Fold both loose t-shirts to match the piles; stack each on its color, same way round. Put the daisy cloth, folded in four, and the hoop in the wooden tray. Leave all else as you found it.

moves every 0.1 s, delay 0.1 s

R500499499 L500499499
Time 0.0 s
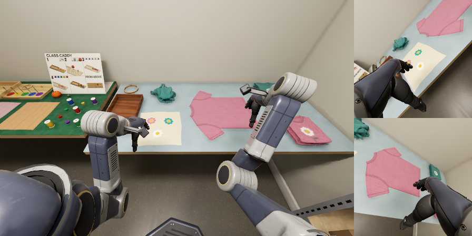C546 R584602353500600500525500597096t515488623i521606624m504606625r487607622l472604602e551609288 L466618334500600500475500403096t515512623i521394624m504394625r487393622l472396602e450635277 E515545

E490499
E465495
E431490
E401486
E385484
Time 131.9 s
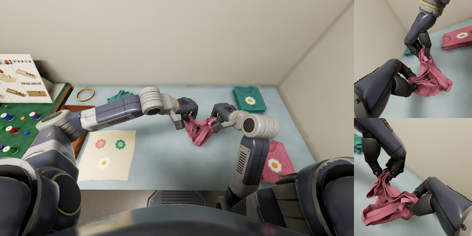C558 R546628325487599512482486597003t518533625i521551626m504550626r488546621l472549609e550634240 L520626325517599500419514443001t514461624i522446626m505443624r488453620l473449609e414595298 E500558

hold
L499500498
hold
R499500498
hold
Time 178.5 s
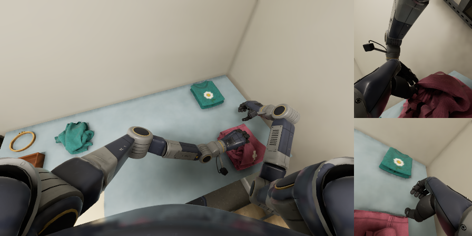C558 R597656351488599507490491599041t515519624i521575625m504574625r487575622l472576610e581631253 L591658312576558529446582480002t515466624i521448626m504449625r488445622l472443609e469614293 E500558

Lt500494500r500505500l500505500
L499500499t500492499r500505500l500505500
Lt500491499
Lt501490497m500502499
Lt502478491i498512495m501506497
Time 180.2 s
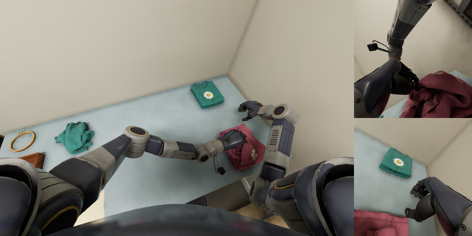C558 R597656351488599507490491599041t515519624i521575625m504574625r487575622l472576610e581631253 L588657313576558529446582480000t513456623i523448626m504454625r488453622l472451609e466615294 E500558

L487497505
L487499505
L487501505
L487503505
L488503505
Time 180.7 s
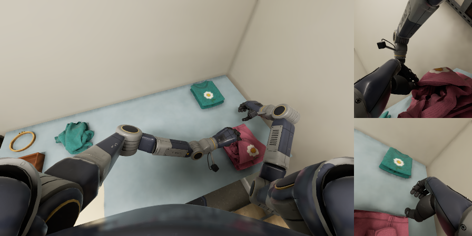C558 R597656351488599507490491599041t515519624i521575625m504574625r487575622l472576610e581631253 L581657316576558529446582480000t513456623i523448626m504454625r488453622l472451609e459614295 E500558

L490504504
L493503502
L496502501
hold
hold
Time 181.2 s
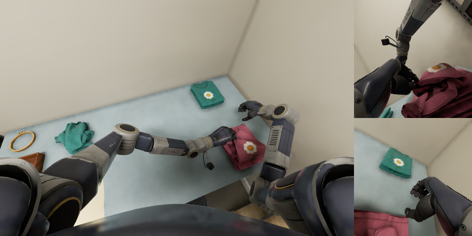C558 R597656351488599507490491599041t515519624i521575625m504574625r487575622l472576610e581631253 L578659318576558529446582480000t513456623i523448626m504454625r488453622l472451609e457614296 E500558

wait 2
L499498499t506472485
L500498500t504483491i497511495m500500498r499494501l499494501
L500498501t502505499i499494499m500487500r499485501l498486501
L500498500t502520501i499482499m499476501r499475502l498478500
L499498500t503525502i499482500m500480501r500484499l501484500
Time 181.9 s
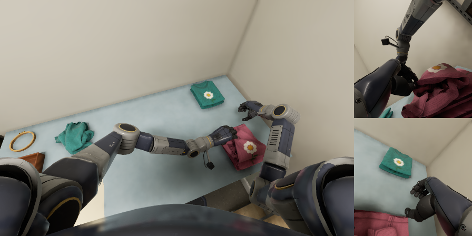C558 R597656351488599507490491599041t515519624i521575625m504574625r487575622l472576610e581631253 L578659318576558529446582480000t513458622i522444626m503446625r487442623l471441610e457614296 E500558

L499497500i499485499m501487500r501493498l501491499
Lt500507500i499495500r501496498l502495499
L500498500i500499500
L500498500t500499500
L500498500
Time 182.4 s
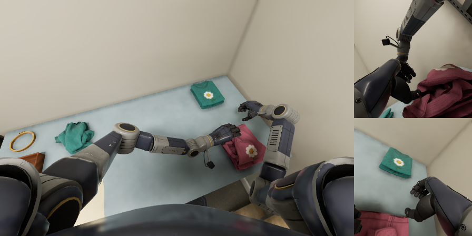C558 R597656351488599507490491599041t515519624i521575625m504574625r487575622l472576610e581631253 L578658318576558529446582480037t515479624i521427625m504428625r487427621l472426609e457613297 E500558

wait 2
L499499499
hold
L499499500
L498500502
L497500504
L496501507
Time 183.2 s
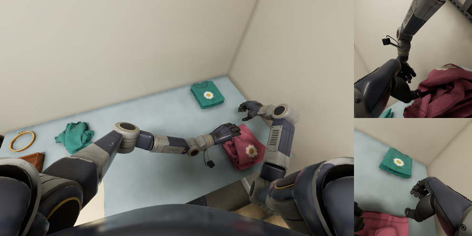C558 R597656351488599507490491599041t515519624i521575625m504574625r487575622l472576610e581631253 L578658319576558529446582480036t515479624i521428625m504428625r487427621l473425609e457613297 E500558

L495501509
L494501511
L493502512
L492501515
L492499516
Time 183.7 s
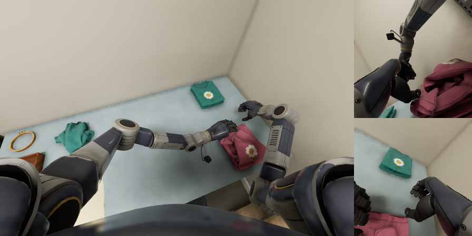C558 R597656351488599507490491599041t515519624i521575625m504574625r487575622l472576610e581631253 L575659326576558529446582480036t515479624i521428625m504428625r487427621l473425609e457611299 E500558

L492500514500501500500e513474519
L493499510500500500500e518469522
L496498507e511483511
hold
hold
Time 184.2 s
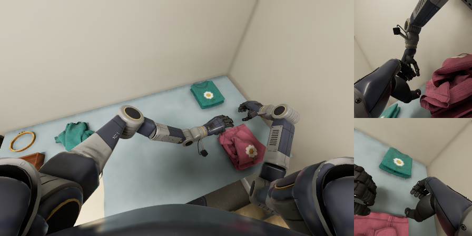C558 R597656351488599507490491599041t515519624i521575625m504574625r487575622l472576610e581631253 L573659332576558529446582480036t515479624i521428625m504428625r487427621l473425609e461601306 E500558

hold
hold
R501498497t500498500i500502500m500502500r500502500l500502500 L497498498500499501500t500504500i500496500m500496500r500496500l500496500
R503496495500499500500 L495496497499498502500
R504494493 L494494497498497504500
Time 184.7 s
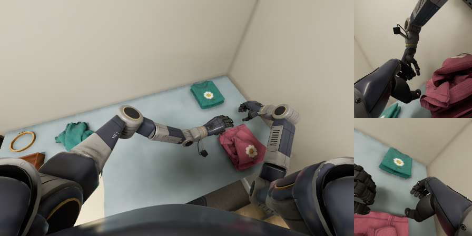C558 R597656350488599507490491599042t515518624i521576625m504575625r487576622l472578610e581631253 L572659331575559530445581479040t515481624i521426625m504425625r487425621l473423609e461601306 E500558

R505492491501498499500 L493493496497497505500
R506491489 L492492495497496505500
R507490488500498500500 L491491493497496506500
R507490486499497500500 L491490491496495508500
R508490484500497500500 L492488490496495508500
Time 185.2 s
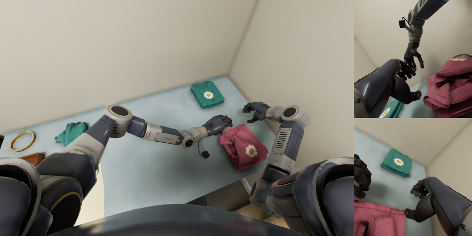C558 R601652345488599508486491599044t515517624i521577625m504576625r487577622l472578610e581631251 L568655329567568531439573470044t515482624i521424625m504424625r487423621l473422609e452601307 E500558

R509492483500497500500 L494488488496494508500
R508494481500497500500 L495489488495494509500
R508496480500496500500 L496492487495494510500
R508498478500496501500 L498495487495494511500
R508500476499496501500 L500497488494493510500
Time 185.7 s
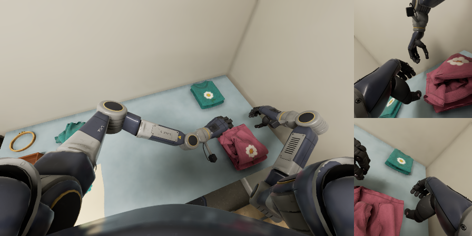C558 R606649336488599507480491598044t515517624i521577625m504576625r487577622l472578610e581631249 L565650323551581531432559457044t515482624i521424625m504424625r487423621l473422609e448597309 E500558

R508500474499496501500 L503497488494492509500e523481509
R508500473499496501500 L506498486493492507500e526487505
R508500472500496501500 L509498483493491505500e526495500
R509501471500496501500 L512499479493491504500e528500496
R508501471499496501500 L514500476492491504500e531503493
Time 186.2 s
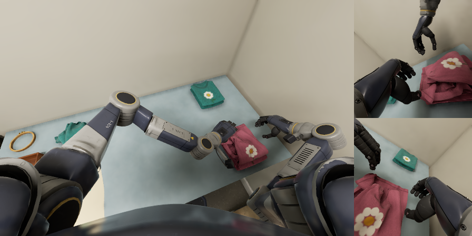C558 R611649321486599506473491596044t515517624i521577625m504576625r487577622l472578610e579632246 L568650315535590526433543440044t515482624i521424625m504424625r487423621l473422609e460590313 E500558

R508501473499496501500 L516500474492490504500e532504491
R508501474499497501500 L518500472492490504500e535504488
R508502476499497501500 L519500472493491504500e536504485
R506502478499496501500 L519500472493491504500e535504483
R505502481500496501500 L517501474492491504500e533503482
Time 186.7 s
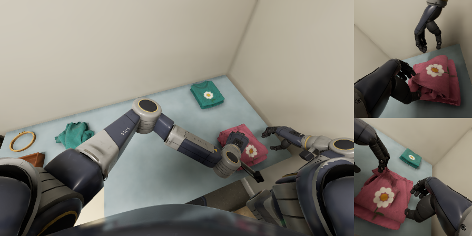C558 R615650308483599503467491594044t515517624i521577625m504576625r487577622l472578610e578632243 L577651301524596517442528423044t515482624i521424625m504424625r487423621l473422609e478592307 E500558

R504503484500496501500 L515501477492491503500e529502482
R503503488499496501500 L512501482493491503500e525501483
R502503492499496501500 L509502486493491503500e521500485
R500505496 L506502491494492503500
R499507498 L503502495495494503500
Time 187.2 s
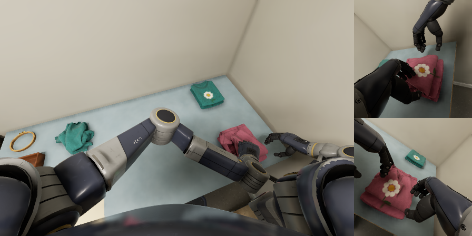C558 R617652301481598502460491591044t515517624i521577625m504576625r487577622l472578610e579631242 L584652291515599507455513411044t515482624i521424625m504424625r487423621l473422609e493593298 E500558

R499510499 L501507497
R499511499 L499512499499499500500
R498510499 L498514499
R499508499 L499512499
L499506499
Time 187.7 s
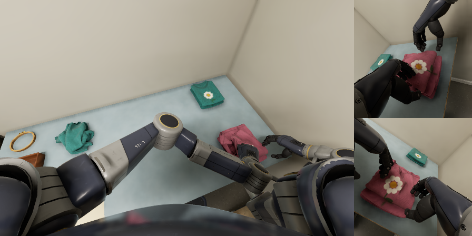C558 R617658301481598501460491591044t515517624i521577625m504576625r487577622l472578610e578632242 L585658290513599503459508409044t515482624i521424625m504424625r487423621l473422609e495595295 E500558

R499500499 L499502499
hold
hold
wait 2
R499503498 L501502499
R499506496 L503506499
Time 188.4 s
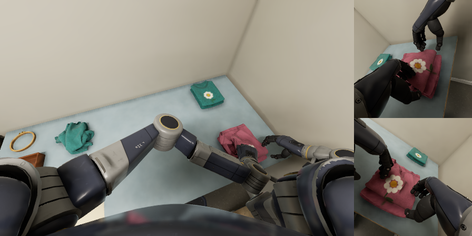C558 R617659301481598501460491591044t515517624i521577625m504576625r487577622l472578610e577632242 L585659290513599504459509409044t515482624i521424625m504424625r487423621l473422609e495596294 E500558

R498510495 L504510498
R498513494 L504513497
R498514495 L503514498
R499514497 L502514499
R499515498 L501514499e505502494
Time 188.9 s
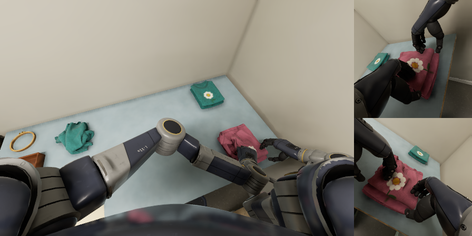C558 R617665299481598501460491591044t515517624i521577625m504576625r487577622l472578610e574633242 L587665290513599503459509409044t515482624i521424625m504424625r487423621l473422609e497598291 E500558

R498515498 L500514499
R499512499 L499512499
R499509499 L498510499
R499508499 L498508499r500500501
Lm499500501
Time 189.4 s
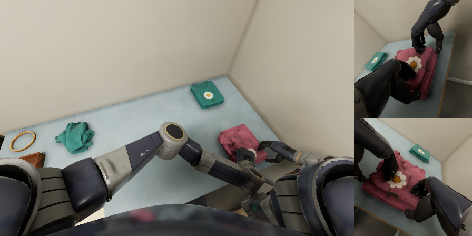C558 R617670299481598503460490591044t515517624i521577625m504576624r487577622l472578610e574633243 L588670290514599505459510409044t515482624i521423625m504424624r488423621l473422609e499599289 E500558

Ri501499501m500501502r500500499
hold
Lm499499502
Rt500504500i500495500m500498502r500496500l500497500 Lt500496500i500504500m500503501r500504500l500504500
R498508501t500505500i499494500m500496501 L499507500t500495500i500505500m500504501r500505500l500505500
R497508502i499494500r500496500l500497500 L499507502t500495500m500504501r500505500l500505500
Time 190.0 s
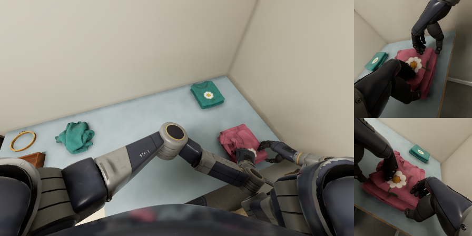C558 R618670300481598504460489591041t515519624i522575626m504575625r487574621l472577610e574633243 L589670290514599505459511409040t515481624i521425625m504425625r487426622l472424609e500599289 E500558

R497508501t500504500i500494500m500496501r500496500l500496500 L499507501t500496500i500505500m500504501r500505500l500505500
R498508501t500503500i500494500r500496500l500496500 L499507501t500496500i500504500m500503501r500505500l500505500
R498508501t500503500i500494500m500497501r500496500l501495500 L499507501t500496500i500504500m500503501r500505500l500505500
R498508501t500503500i500494499m500497501r500496500l501495500 L499507501t500496500i500504500m500503501r500505500l500505500
R497508502t500504500i500499499r500496500l500495500 L499507501t500496500i500504500m500503501r500505500l500505500
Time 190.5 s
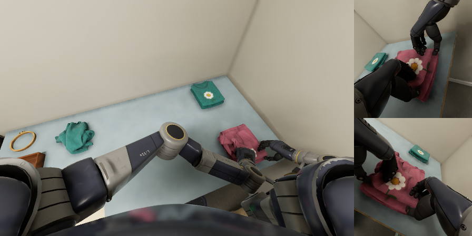C558 R617670301481598504460489591029t515525624i521568626m505569624r487568621l472570610e574633243 L589670292514599505459511410028t515475624i521431625m504432624r488432622l472432609e500599289 E500558

Rt500504500m499498501r500496500l500495500 L499507501t500495500i500504500m500503501r500505500l500505500
R498508501t500504500m499498501r500496500l500494500 L499507501t500495500i500504500m500503501r500505500l500505500
R497508502t500504500i499503501m500503502r500496500l500494500 L499507501t500495500i500504500m500503501r500505500l500505500
R497508502t500504500r500496500l500494500 L499507501t500494499i500504500m500503501r500506500l500505500
R497507502t500504500r500496500l500494500 L500508501t499494499i500504500m500503501r500506500l500505500
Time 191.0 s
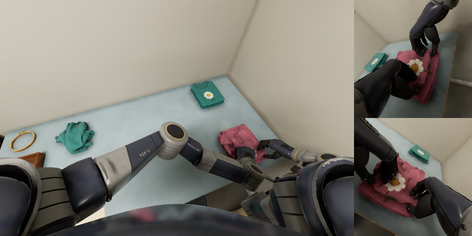C558 R616670303481598503460489591021t515530624i521566624m504565623r487563621l472561610e574633243 L590670294514599505459510409018t516470625i521437625m504437624r488439622l472440609e500599289 E500558

R497507502t500505500r500496500l500494499 L500508501t499494499i500504500m500503501r500506500l500505500
R497508503t500505500r500495500l500494499 L499508500t500494500i500504500m500503501r500506499l501505500
R497507503t500506500r500495500l500494500 L499508500t500494500i500504500m500503501r500507499l501506500
R497507503t499507499r500495500l500495500 L499508501t500498499i500505500m500503501r500506499l500505500
Rt499507499r500495500 Li500505500m500497501r500506500
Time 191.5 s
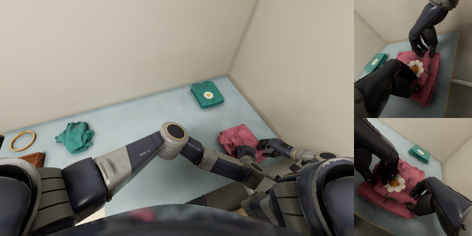C558 R616670304482598503460490591016t516534625i521566624m504564623r487557622l472551609e574633243 L591670295514599505459510409010t515468626i521443625m504443624r487446622l472449609e500598289 E500558

R497507502t499508499r500494500 Li500505500r500506500
Rt500508497i500500501m500503502r500508500l500508501 Li500506500r500503500
Rt501520492i500493499m500499501r501508499l501515500 Lt501490498i499504498m500499501r501500499l500496500
Rt503531486i500487497m500496500 Lt502477493i499510495m500503499
Rt503530485i500486496m500495500 Lt504467486i498516492m500506498r501502499
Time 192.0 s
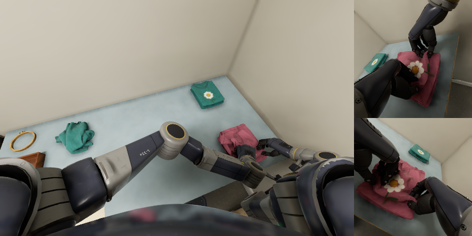C558 R616670304481598503460490591007t516542623i521564624m505563623r488560621l472560609e574633243 L591670295514599505459510409008t515468625i521446626m505443624r487448622l472449609e500598289 E500558

Rl500502500 Lt504468485i498517492m500507498r501505498
hold
Ll501501500
Lt503469485i493515493m500507498
Li492514494l500502500
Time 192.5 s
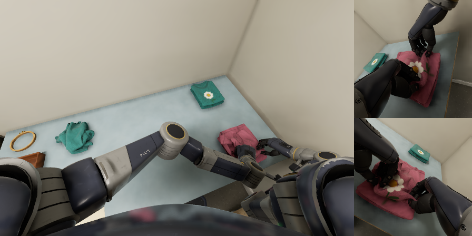C558 R616670304481598503460490591004t517544623i521564625m505562623r488562621l473564609e574633243 L591670295514599505459510409001t516463624i527449625m505444623r488451621l472447609e500598289 E500558

Lt503468485
R498504501 L498504499i495516493
R497500501 L497500500i501518492
R497494502l500499500 L497494501
R497488503r500500501 L497488502t505469485i499519491m500508497
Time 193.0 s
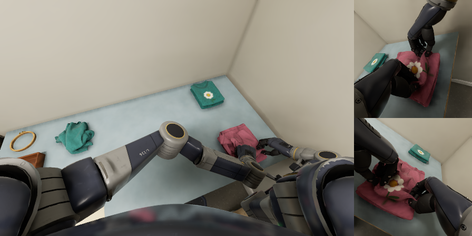C558 R615669304481598502460490591003t517545622i522564625m504563624r488562621l473564609e573633243 L590669294513599504459509409001t514462624i520447626m504444624r488452620l472449609e499598289 E500558

R497484503m500494498 L497484503e499492508
R497482502t503524487i499485495r500499500 L497482502l500501500e499490509
R497481503 L497481503
R497482505 L496482505
R496483507 L496483507
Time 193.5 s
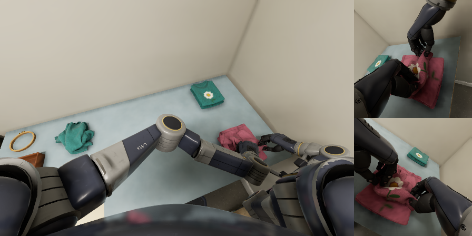C558 R614660306481598501460491591002t516547622i522565625m504563624r488561622l473563609e575633243 L589660296513599504459509409001t514462623i521447626m503444625r488453620l472450609e498595293 E500558

R496483508 L496484508
R495484508 L495485508
R495485508 L495485508
R496489507 L496488506
R497492504 L497492504
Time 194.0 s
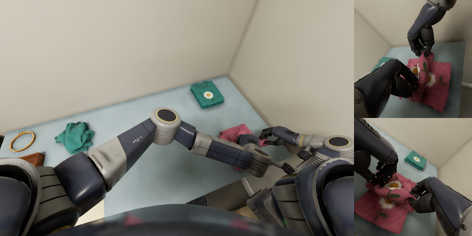C558 R612652310481598501460491591002t516547622i522565625m504563624r488561621l473563609e578632244 L587652301513599504459509409001t514462623i521447626m503444625r488453620l472450609e494592298 E500558

R498496502 L498497502
hold
hold
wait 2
R498496501 L498496501
R498493503 L497493503
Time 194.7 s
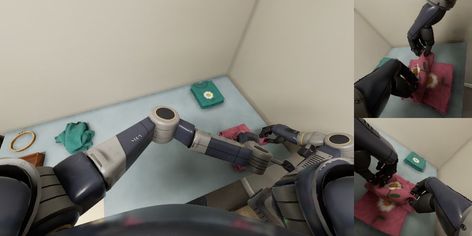C558 R611651311481598501460491591002t516547622i522565625m504563624r488561621l473563609e579632245 L586651302513599504459509409001t514462623i521447626m503444625r488453620l472450609e493591299 E500558

R497490505 L496490505
R497488507 L496488507e497492506
R496485508 L495485509
R495483510 L494484510
R494481512 L494482511
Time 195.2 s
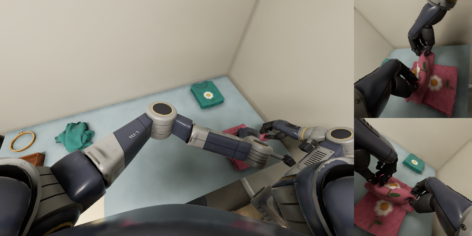C558 R610646315481598501460491591002t516547622i522565625m504563624r488561621l473563609e582631246 L585646306513599504459509409001t514462623i521447626m503444625r488453620l472450609e491589302 E500558

R494479514 L493479514
R494479515 L492479515
R493479516 L492479515e492488510
R492479516 L492479515
R493479515 L492480515
